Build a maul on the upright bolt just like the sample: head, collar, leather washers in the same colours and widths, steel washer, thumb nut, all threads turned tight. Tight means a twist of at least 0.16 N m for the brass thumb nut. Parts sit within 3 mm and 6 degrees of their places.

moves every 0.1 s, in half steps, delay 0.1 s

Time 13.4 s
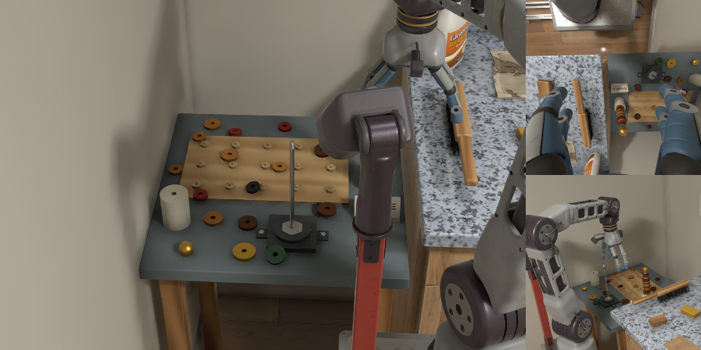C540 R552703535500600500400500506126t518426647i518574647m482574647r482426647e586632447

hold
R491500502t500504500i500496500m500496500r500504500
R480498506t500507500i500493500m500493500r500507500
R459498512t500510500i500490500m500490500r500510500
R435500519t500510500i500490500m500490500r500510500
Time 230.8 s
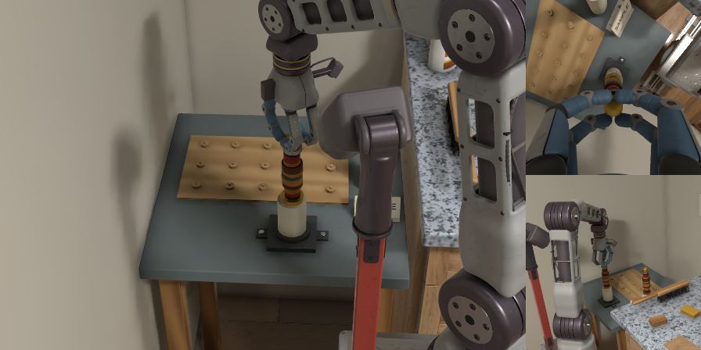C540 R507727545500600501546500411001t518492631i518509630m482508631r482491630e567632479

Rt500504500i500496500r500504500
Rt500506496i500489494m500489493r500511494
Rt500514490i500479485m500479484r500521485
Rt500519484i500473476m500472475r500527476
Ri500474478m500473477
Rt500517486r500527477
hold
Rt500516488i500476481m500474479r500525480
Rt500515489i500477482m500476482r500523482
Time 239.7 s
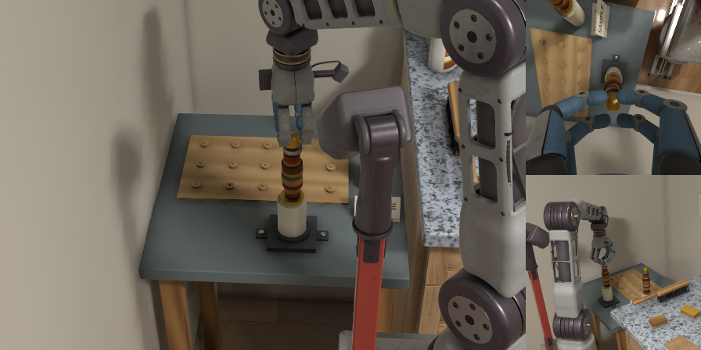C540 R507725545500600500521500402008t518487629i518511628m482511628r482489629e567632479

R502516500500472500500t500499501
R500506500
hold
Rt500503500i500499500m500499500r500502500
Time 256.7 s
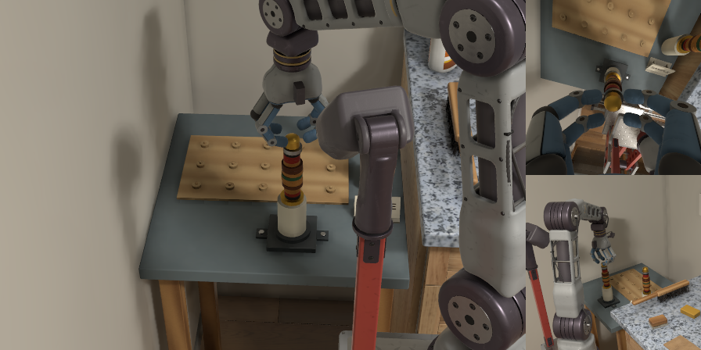C540 R507725545500600500590500544026t519479631i518521631m482521631r482480631e567632479

R500500500500382500500
R500500500500382500500
R500500500500380500500
R500500500500380500500
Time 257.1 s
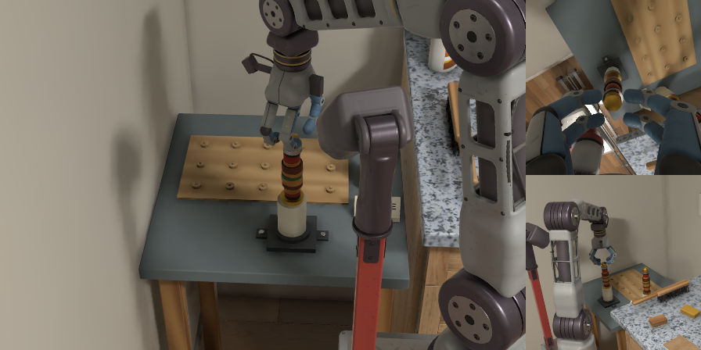C540 R507725545500600500528500596026t519479631i518521631m482521631r482480631e567632479

R500500500500382498500t500504500i500498500m500498500r500502499
R500500500500382498500t500506500i500495500m500495500r500505499
R500500500500382500500m500495500
R500500500500380500500t500501499i500497499m500497499r500503499
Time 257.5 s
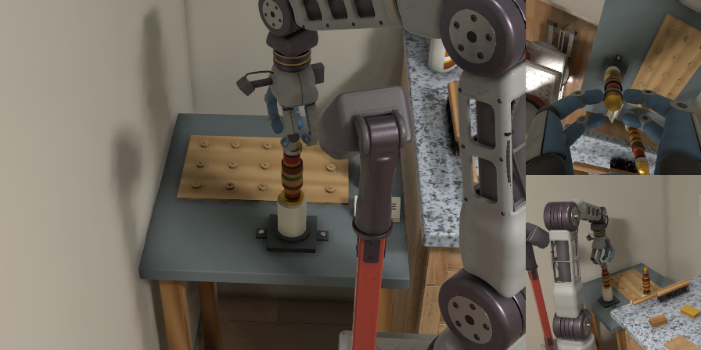C540 R507725545500600500448500586019t519483631i518518631m482518631r482482630e567632479

R500500500500380500500t500506496i500489494m500489494r500511494
R500500500500380498500t499500500i500499500m500498500r500501500
R500500500500382498500t500502499i500494498m500494498r500505498
R500500500500382500500t500498502i500504503m500504503r500496503
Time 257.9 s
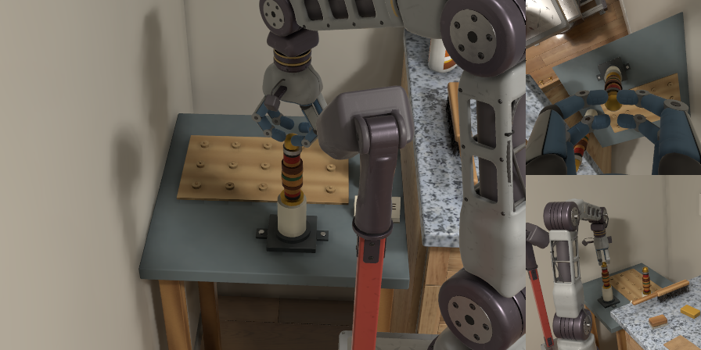C540 R507725545500600500404500529008t519487628i518511628m482511628r482489627e567632479

R500502500498386500500
R500510500500412500500
R498518502500442498500
R498516500500472500500
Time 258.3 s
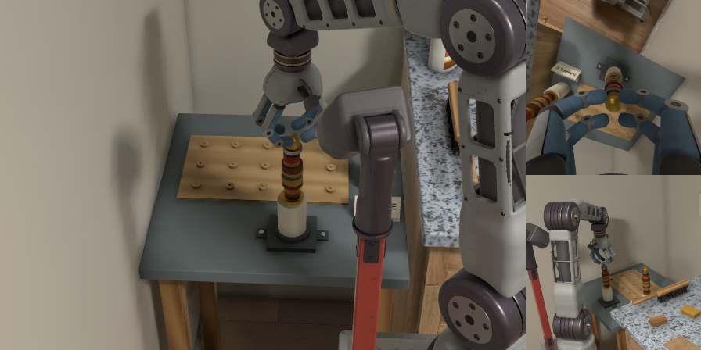C540 R507726545500600500410500456013t519485630i518514630m482514630r482486630e567632479

R498506500500490500500
hold
Rt500502500i500499500m500498500r500501500
Rt500506500i500495500m500495500r500504500
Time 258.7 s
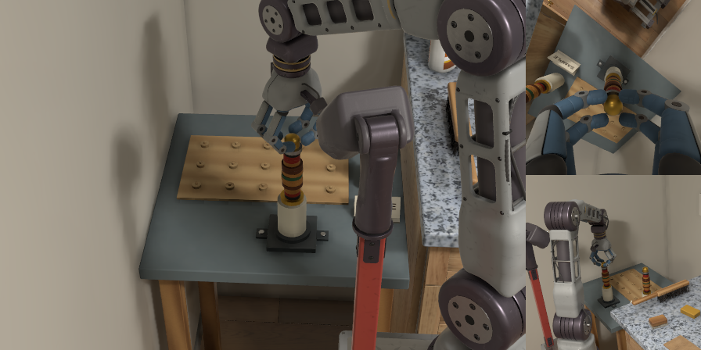C540 R507728545500600500416500445014t519485630i518515630m482515631r482485630e567632480

hold
Ri500495500m500495500r500504500
Rt500503500i500495500m500495500r500504500
Rt500503500i500495500m500495500r500504500
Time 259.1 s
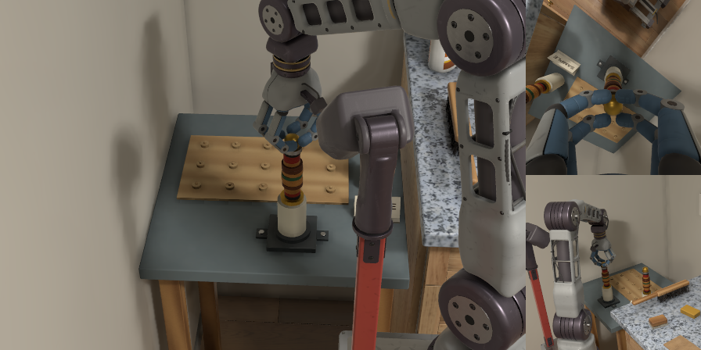C540 R507728545500600500416500445003t519491630i518510630m482510631r482489630e567632480

Rt500503500i500495500m500495500r500504500
Rt500504500r500505500
Rt500503497i500494496m500494496r500505497
Rt500511492i500483488m500483488r500516489
Rt500517486i500474478m500474478r500525479
Rt500514490i500478483m500478483r500521484
Rt500513491i500480486m500481486r500519487
hold
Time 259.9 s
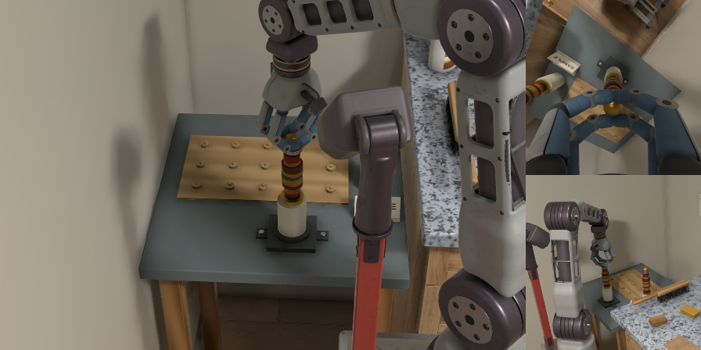C540 R507728545500600500416500445000t519495630i518506630m482504630r482494629e567632480

hold
R500506502500512500500
R500508502500528500500
R502508500500560500500
R502506500500588500500t499514489i500477482m500478483r500521484
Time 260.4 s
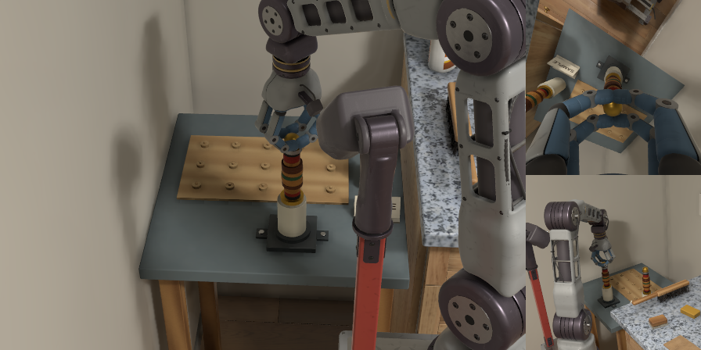C540 R507728545500600500410500456000t519495630i518506630m482504630r482494629e566632480

R500506500500606500500t499516488i500475480m500476481r500524482
R500506500500610500500t499518486i500473477m500474478r500526479
R500504500500610502500i500474478
R502504500500610502500
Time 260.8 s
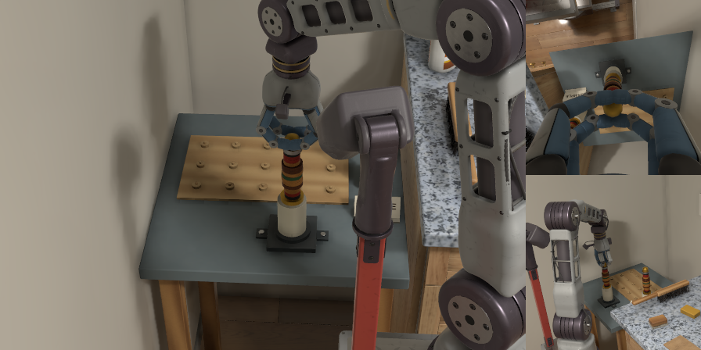C540 R507729545500600501406500535000t518495629i518505629m482504629r482494629e566632480

R502504500500610500500
R500504500500610500500
R500504500500608500500
R500504500500608502500
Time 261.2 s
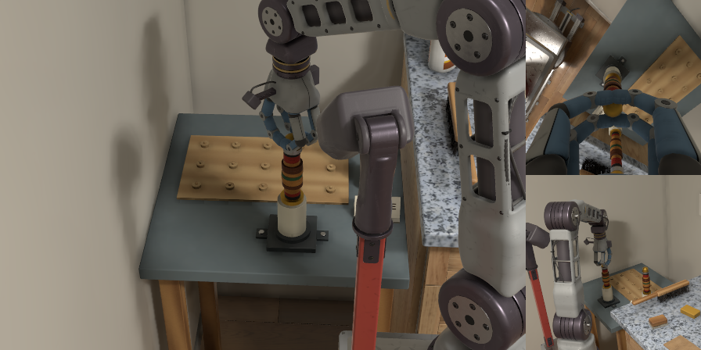C540 R507729545500600501448499585000t518495629i518505629m482504629r482494629e566632480

R500504500500610502500
R500504498500610502500
R500504498500610500500
R500504500500610500500
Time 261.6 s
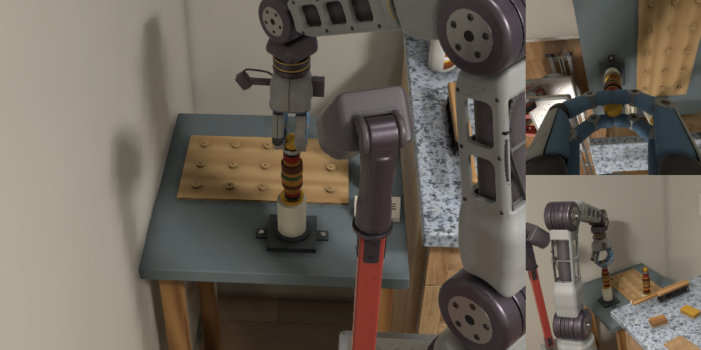C540 R507728545500600501529499596000t518494630i518504630m482506630r482496629e567632480

R500506500500610500500t501518486
R500506500500612502500
R500508500500612502500
R500504500500606500500
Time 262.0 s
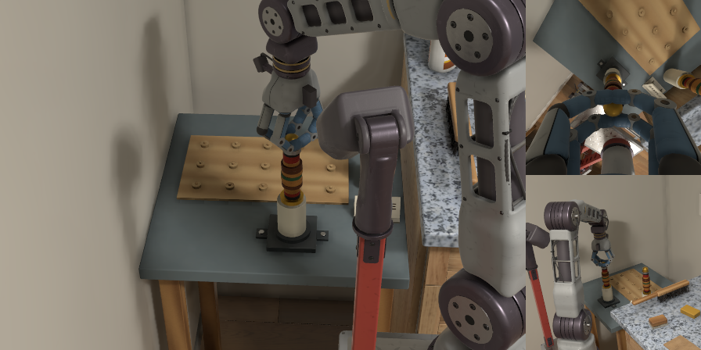C540 R507729545500600501587500550000t519495630i518503630m482505630r482496629e567632480

R500504500498584500500
R500502500500560500500
R500502500500548500500
R500500500500544500500i500475477m500472478
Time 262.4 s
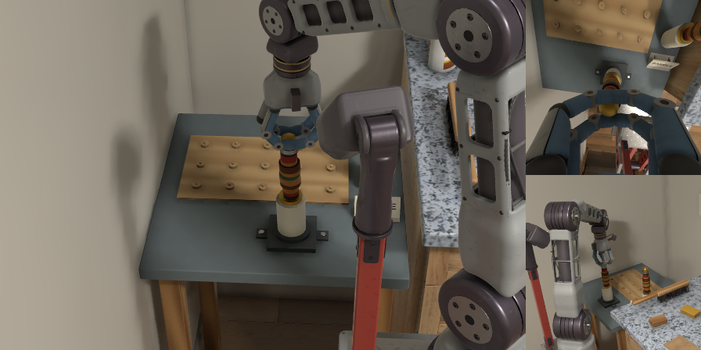C540 R507728545500600500600500505000t519495630i518503630m482505630r482496629e567632480

R500500500500544500500
R500500500500540500500
R500500500500526500500
Rr500525479
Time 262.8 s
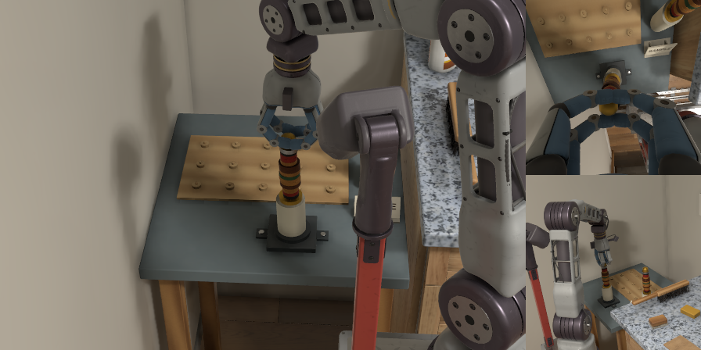C540 R507728545500600500598500479000t519495630i518504630m482505630r482496629e567632480

Rt499516487i500476480m500474480r500523481
Rt499513491i500480485m500479485r500519486
Rt499510494i500485490m500484490r500514491
R498498500t500508494i500487491m500485491r500512492
R498494500t500511493i500484489m500483489r500515490
R500492500t500510493i500485489r500514490
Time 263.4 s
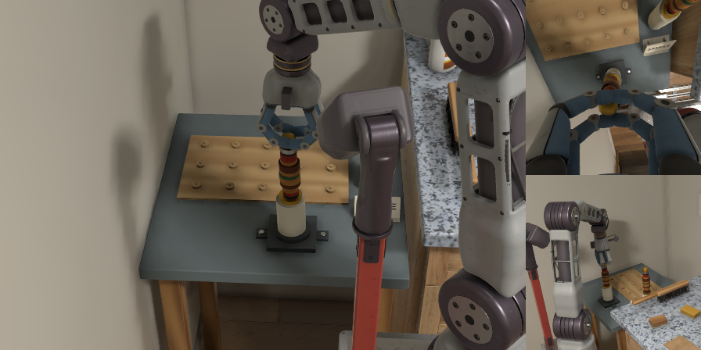C540 R507728545500600500598500478000t519494630i518504630m482505630r482495630e567632480

Rt500509494i500486491m500485491r500513492
hold
Rt500510493i500485490m500484490r500514491
Rt500512491i500482487m500481487r500517488
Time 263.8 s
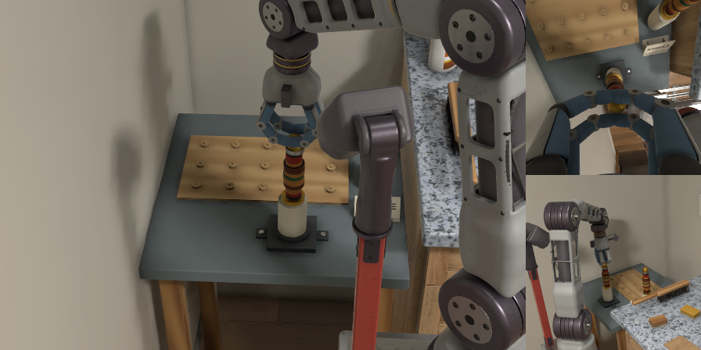C540 R507727545500600500598500478000t519494630i518504630m482505630r482495630e567632479

Rt500514490i500480485m500479485r500519486
R500498500t500512491i500482486m500481486r500517487
R500494500t500505495i500492493m500491493r500508494
R500492500t500499499i500501499m500500499r500500499
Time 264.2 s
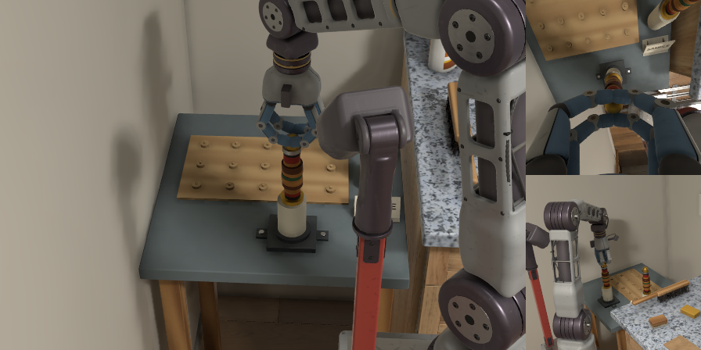C540 R507726545500600500598500478000t519494630i518504630m482505630r482495630e567632479

Rt500493501i500509501m500508501r500492501
Rt500489501i500512501m500512501r500489501
Rt500487502i500513501m500513501r500487501
Rt500490500i500511500m500511500r500489500
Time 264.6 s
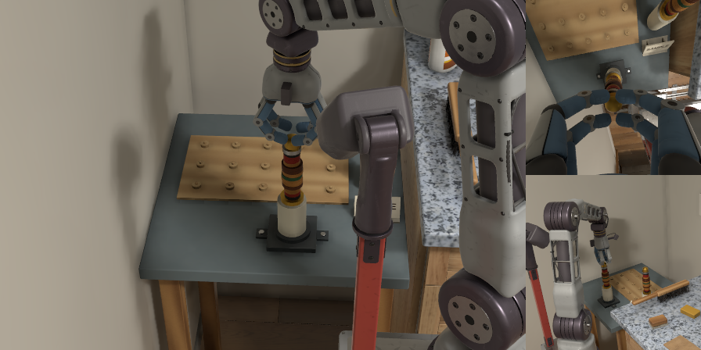C540 R507726545500600500598500478015t519484631i518515631m482515631r482485631e567632479

Rt500495500i500506500r500494500
hold
Rm500501500
hold
hold
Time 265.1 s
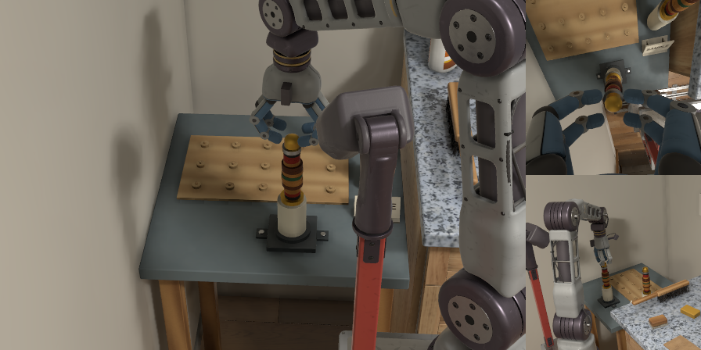C540 R507726545500600500598500478026t519479631i518521631m482521631r482479630e567632479

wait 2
R500492500
R500482500t500499500i500502500m500501500r500498500
R500468500t500495500i500505500m500505500r500495500
R500456500t500492500i500508500m500508500r500492500
R500442500t500492500i500508500m500508500r500492500
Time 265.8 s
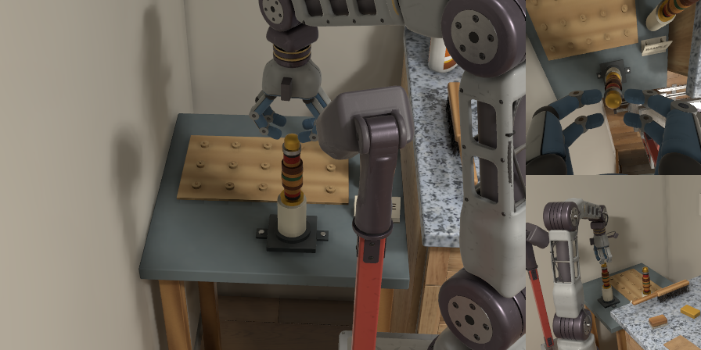C540 R507721545500600500598500478031t519476631i518523631m482523631r482477631e568632478

R500432500
R500426500
R500428500
R500436500
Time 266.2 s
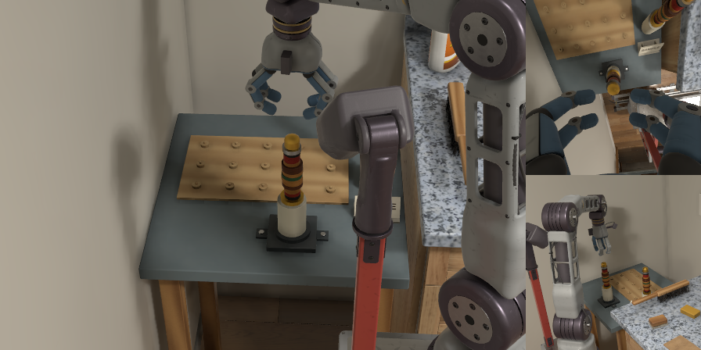C540 R507709545500600501598500478044t519470631i518530631m482530631r482470631e570632476

R500448498
R500462498
R500476500
R500488502
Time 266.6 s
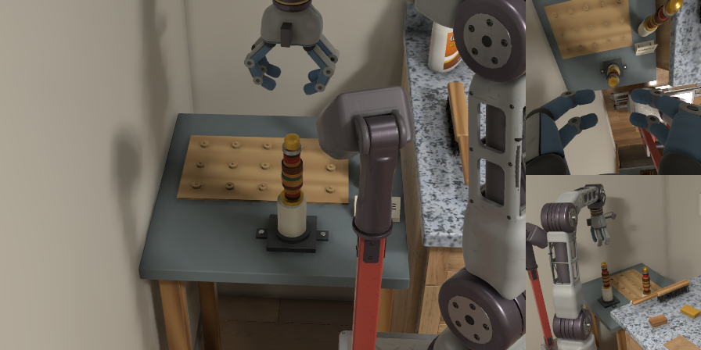C540 R507697545500600500598500479045t519470631i518530631m482530631r482470631e571631475

hold
hold
hold
hold
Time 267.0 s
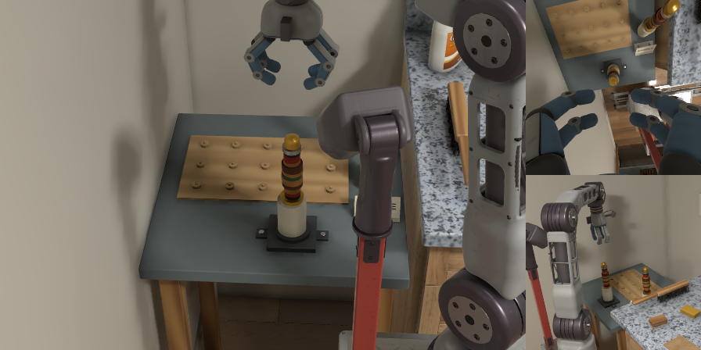C540 R507697545500600500598500479045t519470631i518530631m482530631r482470631e571631475

hold
hold
hold
hold
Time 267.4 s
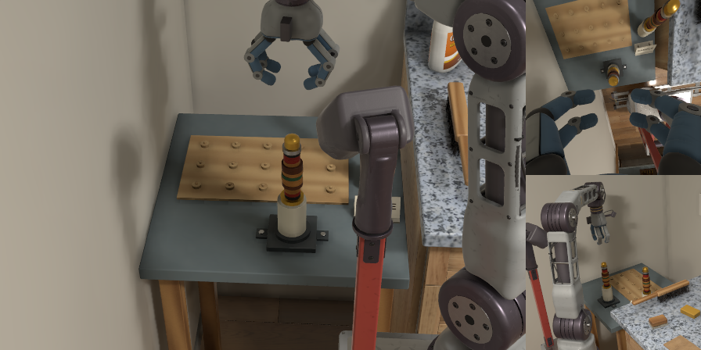C540 R507697545500600500598500479045t519470631i518530631m482530631r482470631e571631475

hold
hold
hold
hold
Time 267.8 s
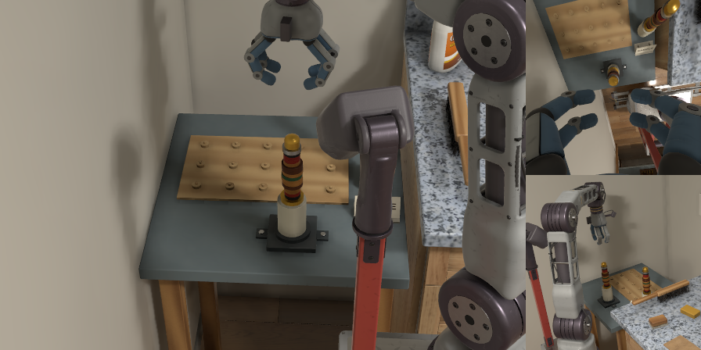C540 R507697545500600500598500479045t519470631i518530631m482530631r482470631e571631475

done
